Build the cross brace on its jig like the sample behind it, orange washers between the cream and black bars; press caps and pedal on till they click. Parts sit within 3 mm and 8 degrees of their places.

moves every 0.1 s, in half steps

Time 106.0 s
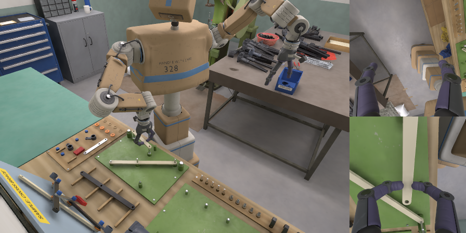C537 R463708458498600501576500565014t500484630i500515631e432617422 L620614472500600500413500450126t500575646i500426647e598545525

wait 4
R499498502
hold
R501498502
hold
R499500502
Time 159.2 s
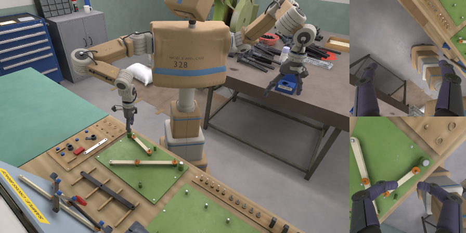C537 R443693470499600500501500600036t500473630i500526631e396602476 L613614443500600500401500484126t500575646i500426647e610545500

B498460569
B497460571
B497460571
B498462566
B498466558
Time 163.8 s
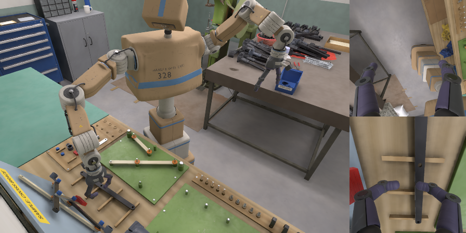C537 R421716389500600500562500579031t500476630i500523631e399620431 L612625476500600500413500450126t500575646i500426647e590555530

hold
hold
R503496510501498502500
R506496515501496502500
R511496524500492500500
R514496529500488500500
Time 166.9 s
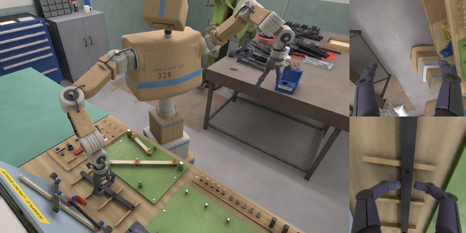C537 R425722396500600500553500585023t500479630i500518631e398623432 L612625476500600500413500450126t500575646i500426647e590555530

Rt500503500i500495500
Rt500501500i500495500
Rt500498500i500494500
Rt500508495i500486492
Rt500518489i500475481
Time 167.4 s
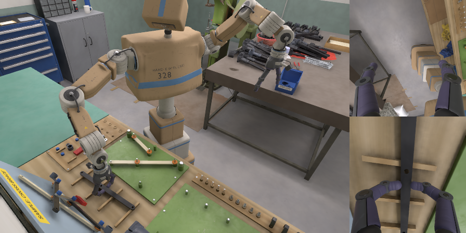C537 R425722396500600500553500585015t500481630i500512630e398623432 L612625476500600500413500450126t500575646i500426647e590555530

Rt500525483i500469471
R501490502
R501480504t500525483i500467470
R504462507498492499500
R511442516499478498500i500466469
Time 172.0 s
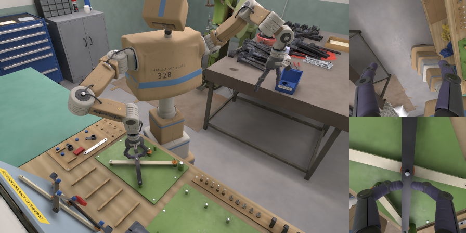C537 R454716439501600500403501477014t500483630i500513631e409619427 L612625476500600500413500450126t500575646i500426647e590556529

hold
R501498504t500521485i500469474
Rt500510494i500484491
Rt500499500i500500501
R499498502t500497500i500502500
Rt500495500i500505500
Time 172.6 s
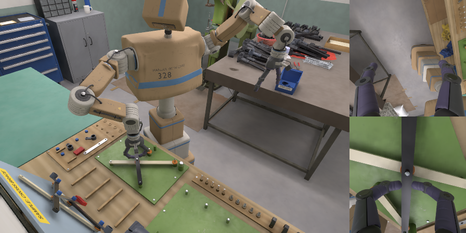C537 R454716439501600500403501477018t500480630i500515632e409619427 L612625476500600500413500450126t500575646i500426647e590556529

Rt500487500i500515499
Rt500485501i500517499
Rt500492501i500511499
Rt500499500
R501488502t500503499
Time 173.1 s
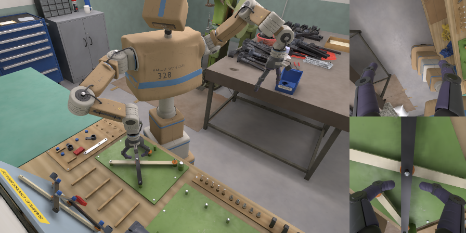C537 R454716440501600500403501477046t500468631i500530631e409619427 L612625476500600500413500450126t500575646i500426647e590556529

R499478502t500502499
R477474500496504501500
R451474497492510500500
R424480494489514497500
R402488492487516497500
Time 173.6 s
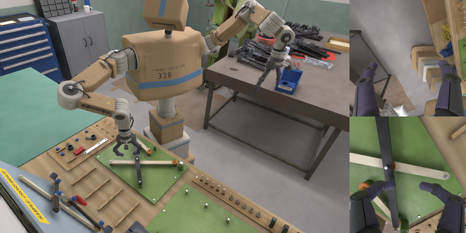C537 R442710438502600494401501484044t500469630i500530631e397616431 L612625476500600500413500450126t500575646i500426647e590555529

R394496492485518498500
R389498489484520500500
R391498488484520500500
R394496485484520500500
R392496484482520501500
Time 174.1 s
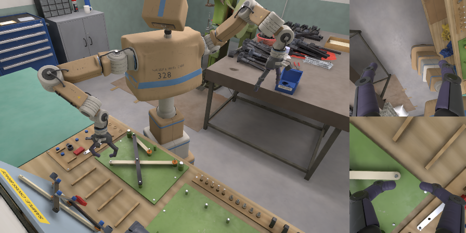C537 R412710434500598479400500503044t500469630i500530631e370612457 L612625476500600500413500450126t500575646i500426647e590556529

R391498482482518501500e447480610
R395498479484518502500e460488598 Le499502496
R397498479484520502500
R398496476482520503500
R398498474483518505500
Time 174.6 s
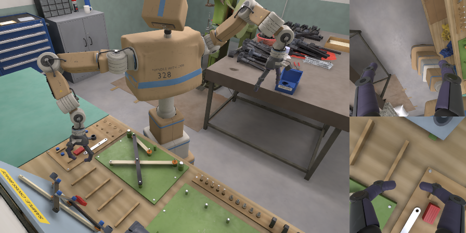C537 R383710427493594466402500520044t500469630i500530631e360608481 L612625476500600500413500450126t500575646i500426647e590556529

R398498470483520505500e495500541
R398496468483520505500e496508530
R401496465485520504500e498510517
R401496463485520506500
R402498460484520509500e502500479
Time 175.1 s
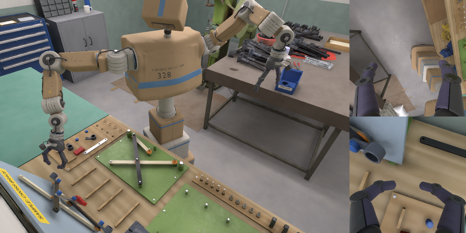C537 R355710417482588455408500538044t500469630i500530631e359609488 L612625476500600500413500450126t500575646i500426647e590556529

R405498457484520509500e507492457
R403496458486520508500e512486439
R407496455486518508500e516494429
R408502453484518509500e523508423
R411506454486520510500e529522417
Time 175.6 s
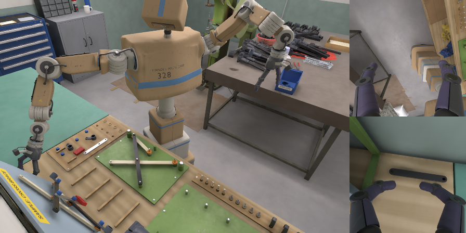C537 R329711404467579448416500554044t500469630i500530631e362607472 L612625476500600500413500450126t500575646i500426647e590556529

R420512460488518509500e536534418
R437518466489514507500
R463522479493510506500
R485520492
R496514501
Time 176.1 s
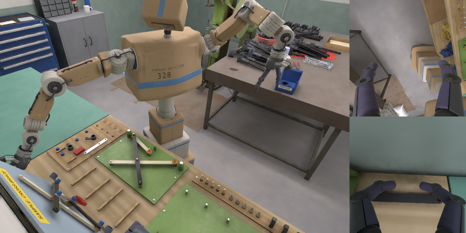C537 R316716397459574447421499561044t500469630i500530631e370617456 L612625476500600500413500450126t500575646i500426647e590556529

R503504503498500501500
R503498503
hold
R501498502
R500504500
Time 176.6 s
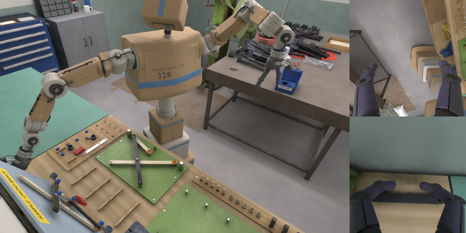C537 R316717397459574447421500561044t500469630i500530631e371619455 L612625476500600500413500450126t500575646i500426647e590556529

R499516498498502501500e512528492
R502524499
R501528504
R502520501
R501510504
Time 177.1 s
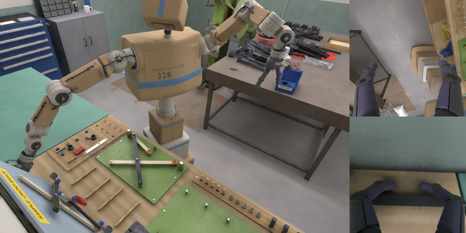C537 R316723396458574447421500562044t500469630i500530631e375627453 L612625476500600500413500450126t500575646i500426647e590556529

R505502509
R513498517e490488509
R521494525
R526494534
R529496538
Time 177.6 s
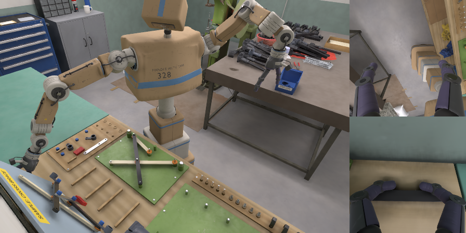C537 R321724402458573447421500562044t500469630i500530631e372623455 L612625476500600500413500450126t500575646i500426647e590556529

R530496540
R529496538
R529496538
R529498538
R528498540
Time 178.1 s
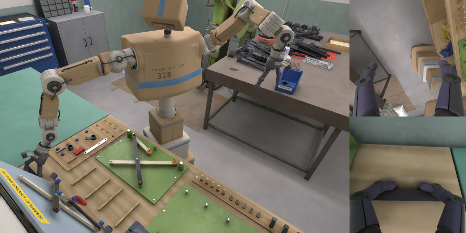C537 R328724412458573447421500562044t500469630i500530631e369617458 L612625476500600500413500450126t500575646i500426647e590556529

R530496540
R529496538
R522498529
R514498521
R508498512
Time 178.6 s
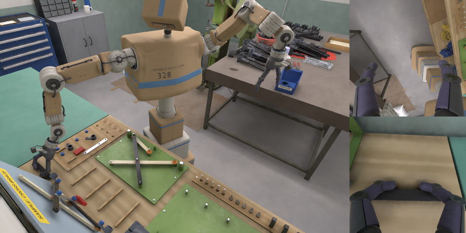C537 R334723419458574447421500562044t500469630i500530631e368614460 L612625476500600500413500450126t500575646i500426647e590556529

hold
hold
hold
hold
R501486502t500507500i500495500
R501478502502506499500
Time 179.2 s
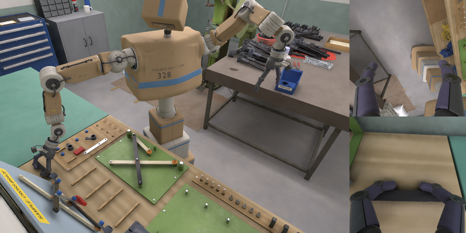C537 R334723419458574447421500562042t500471630i500529631e368613460 L612625476500600500413500450126t500575646i500426647e590556529

R503480503509522494500t500505500i500495500
R505484503513542486500t500503498i500493497
R507486502517558479500t500512494i500479489
R507486504519570472500t500501499i500494498
R504486507518576468500t500496503i500506504
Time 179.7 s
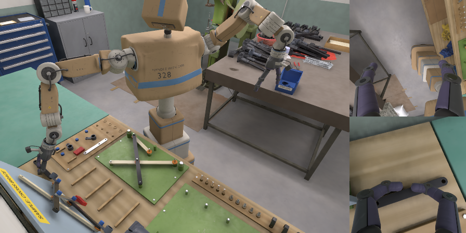C537 R335720420454585474452501588013t500483626i500513625e366608462 L612625476500600500413500450126t500575646i500426647e590556529

R504488507513578465500t500493504i500511506
R504490507507578465500
R505492509503576464500
R505494509496576464500
R505494509492574465500
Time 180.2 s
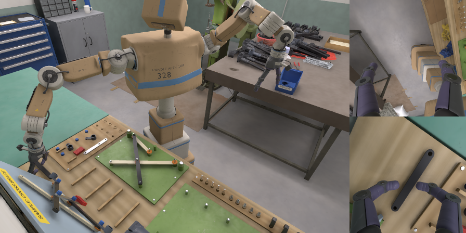C537 R337719422479598504522501598031t500476630i500523630e369612457 L612625476500600500413500450126t500575646i500426647e590556529

R503494510490564472500
R505494509490552478500
R502494508491536484500
R502496506495520491500
R501496504497510497500
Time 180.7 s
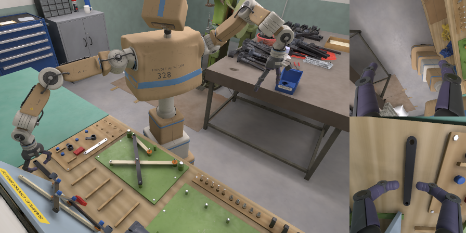C537 R338718424499600501560500580031t500476630i500523630e369612458 L612625476500600500413500450126t500575646i500426647e590556529

hold
R501496504
hold
R501498504
R501508504
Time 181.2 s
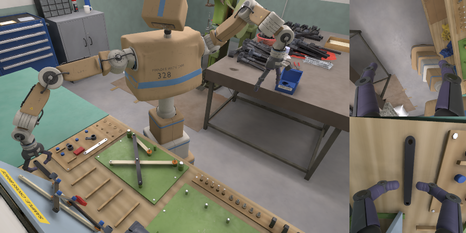C537 R338718424499600500561500579031t500476630i500523630e369612458 L612625476500600500413500450126t500575646i500426647e590556529

R502518506498498499500
R502524506
R502524506
R501518504
R501510504500500500500
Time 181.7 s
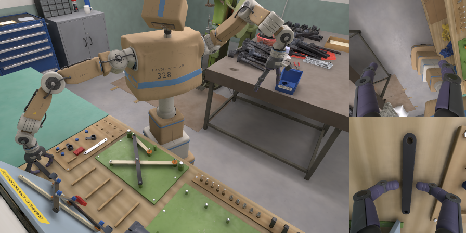C537 R338725424500600500561500580031t500476630i500523630e370616456 L612625476500600500413500450126t500575646i500426647e590556529

R501502504
hold
hold
Rt500506500i500495500
hold
hold
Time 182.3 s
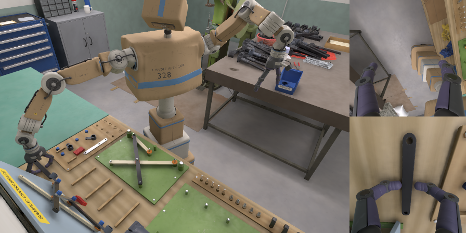C537 R338725425500600500561500580022t500481630i500519630e370616456 L612625476500600500413500450126t500575646i500426647e590556529

Rt500502500i500496500
Rt500502500i500496500
Rt500502500i500496500
Rt500498500i500500501
Rt500507496i500487493
Rt500517489i500475482
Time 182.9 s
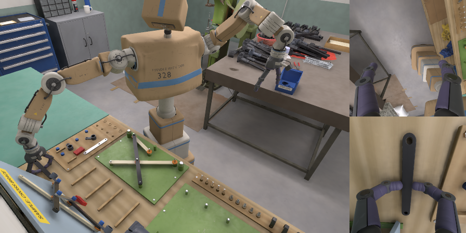C537 R338725425500600500560500580015t500483629i500514629e370616456 L612625476500600500413500450126t500575646i500426647e590556529

Rt500523484i500468473
R501494502i500469474
R501486502t500523484i500467473
R505476503
R520460505
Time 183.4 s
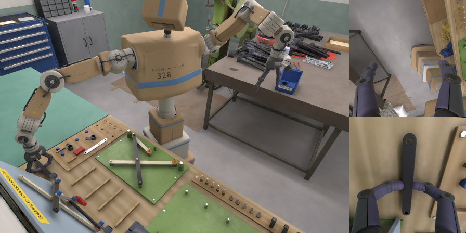C537 R339722425500600500561500580014t500484629i500515630e370615457 L612625476500600500413500450126t500575646i500426647e590556529

R539452508
R567460511500498500500
R593474514500496500500
R604482515502496499500
R610486516501496498500
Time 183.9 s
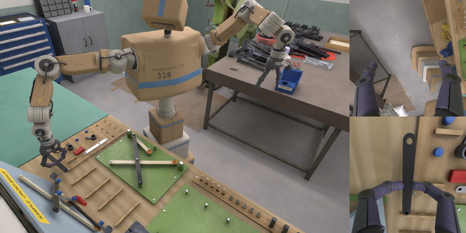C537 R360715427499600500559501581014t500484629i500515630e365604465 L612625476500600500413500450126t500575646i500426647e590556529

R609488514499496498500
R608486514499496498500
R608486516501496498500
R608488516502496499500i500466471
R606488515502496499500
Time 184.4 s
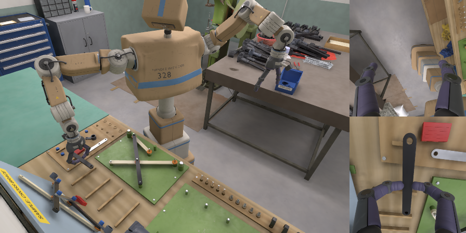C537 R389712431499600500556501583014t500484629i500515630e366604464 L612625476500600500413500450126t500575646i500426647e590556529

R606488515499496498500
R606488515499496498500
R608488516502496499500
R606488517502496499500
R608486514500496500500
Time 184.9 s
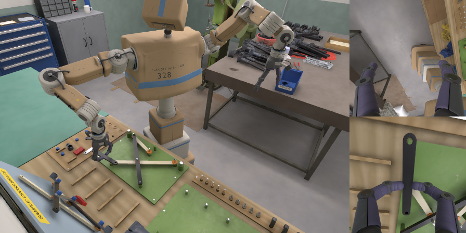C537 R418709434500600500552500585014t500484629i500515630e373613452 L612625476500600500413500450126t500575646i500426647e590556529

R608486514500496500500e568544430
R608488514e581534426
R610488516500496500500e595518422
R606488517502496499500e603504428
R608486516502496499500e616490433
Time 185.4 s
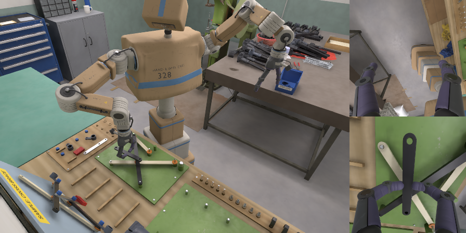C537 R447707437500600500549500587014t500484629i500515630e395620433 L612625476500600500413500450126t500575646i500426647e590556529

R608486516e625480443
R608486516500496500500e629470454
R608486516e632460468
R606486515500496500500e628454482
R601488514e617464495
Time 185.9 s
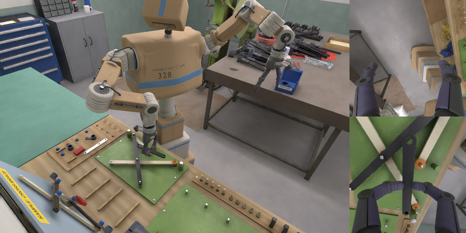C537 R475704440499600500546500589014t500484629i500515630e429611422 L612625476500600500413500450126t500575646i500426647e590555529

R587498514499496498500e592486504
R563508510
R531516508
R509518504
R499512502
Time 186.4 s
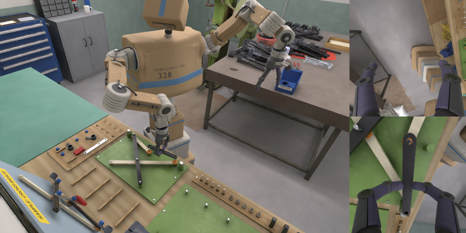C537 R487708442500600500545500589014t500484629i500515630e444612423 L612625476500600500413500450126t500575646i500426647e590555530

hold
hold
hold
R500500500
R500504500502498499500
R498508501
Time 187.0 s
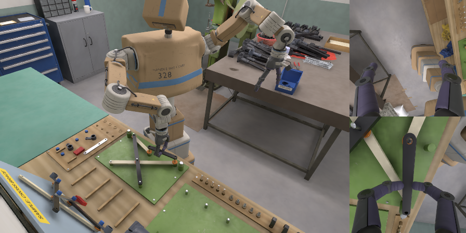C537 R487709442500600501545499589014t500484629i500515630e444613423 L612625476500600500413500450126t500575646i500426647e590555530

R498508501
R499506502
R499502502
R499502502
R498502501
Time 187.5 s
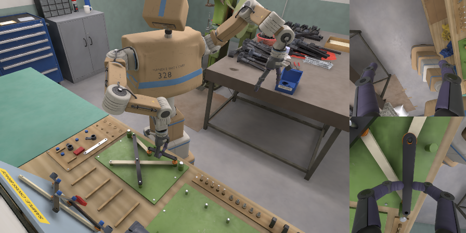C537 R487711442500600501544499590014t500484629i500515630e444614423 L612625476500600500413500450126t500575646i500426647e590555530

R498502501
R499502502
R499504502
R499504502
R499504502
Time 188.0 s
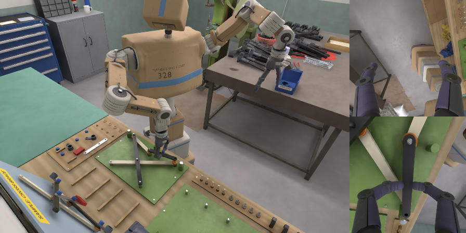C537 R487712442500600501545499590014t500484630i500515630e444615424 L612625476500600500413500450126t500575646i500426647e590555530

R501506502
R501508502
R498510501
R498508501
R498506501
